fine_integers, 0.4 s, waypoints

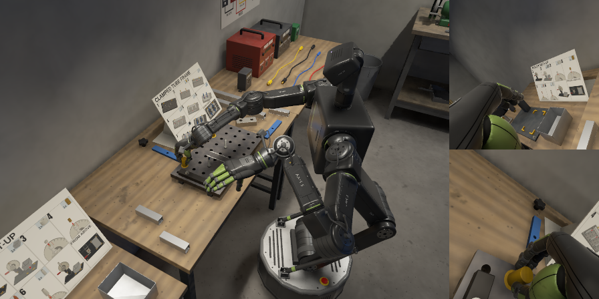R 642 9 891, 0 -1 -100, 82 -57 1, 16, tips 16 32 124, 24 62 125, 6 63 125, -10 43 56, -22 41 51. L 440 372 1131, 44 17 -88, -82 -33 -47, 96, tips 15 12 123, 21 -106 124, 4 -106 125, -13 -107 122, -28 -104 102. Base. Camera 388 1078 1892, 5 -76 -65, -100 -7 1
64154,919,89104,27749,14462,-52,1600,1572,3177,12396,2411,6221,12470,618,6332,12495,-1001,4296,5590,-2161,4142,5123,43955,37183,113133,-22508,15186,-3882,9600,1505,1198,12309,2111,-10566,12424,398,-10619,12530,-1256,-10690,12154,-2815,-10437,10222,0,0,0

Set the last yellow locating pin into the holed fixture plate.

64160,908,89132,27763,14457,-75,2701,1581,2315,12415,2413,7063,12481,622,7133,12503,-1035,4249,5593,-2115,4088,5153,43961,37182,113138,-22508,15186,-3883,9600,1502,1195,12310,2112,-10563,12425,399,-10616,12531,-1257,-10692,12153,-2815,-10435,10223,-5,-6,-1
